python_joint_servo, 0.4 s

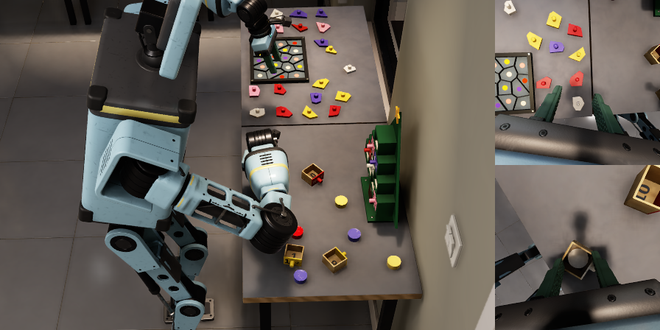R joints 75 14 -95 111 55 -78 25, 302 48 48, 5 20 -98, 97 -26 -1, 46. L joints 111 96 -104 135 76 -67 26, 347 398 202, 33 -9 -94, -25 -97 0, 51. Torso joints 491. Base. Camera 283 -1342 1639, -1 67 -74, 100 -1 -3
right.servo_j([1.312, 0.236, -1.665, 1.937, 0.959, -1.364, 0.428])
right.gripper.move(0.046)
left.servo_j([1.944, 1.677, -1.822, 2.351, 1.325, -1.178, 0.458])
left.gripper.move(0.051)
torso.move(0.491)
base.move(0.000, 0.000, 0.000)

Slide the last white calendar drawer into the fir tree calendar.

right.servo_j([1.333, 0.300, -1.652, 1.982, 0.983, -1.296, 0.292])
right.gripper.move(0.030)
left.servo_j([1.944, 1.676, -1.822, 2.352, 1.324, -1.178, 0.460])
